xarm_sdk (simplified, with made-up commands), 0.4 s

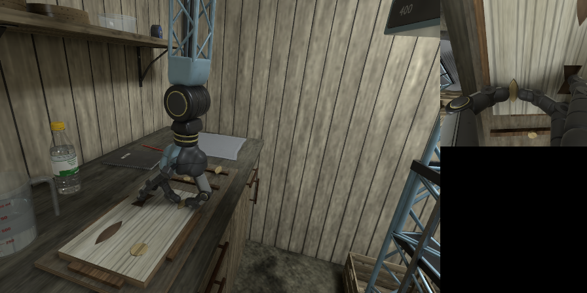R 628 -37 34, 5 -1 -100, 96 -28 5, 14, tips 0 -20 158, 30 111 167, 0 17 160, -30 111 167. Camera 516 498 402, 3 -94 -34, -100 -5 5
arm.set_servo_cartesian([628.3, -36.8, 34.3, 177.0, 0.0, 73.5])
arm.set_gripper_position(76)
arm.move_thumb(0.0, -19.8, 157.7)
arm.move_index(30.3, 111.0, 167.3)
arm.move_middle(0.0, 17.2, 160.2)
arm.move_ring(-30.3, 111.3, 167.1)

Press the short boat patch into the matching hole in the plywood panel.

arm.set_servo_cartesian([628.2, -36.8, 33.5, 177.1, 0.0, 73.5])
arm.set_gripper_position(125)
arm.move_thumb(0.0, -25.3, 158.3)
arm.move_index(30.3, 111.1, 167.2)
arm.move_middle(0.0, 20.7, 160.2)
arm.move_ring(-30.3, 111.1, 167.3)
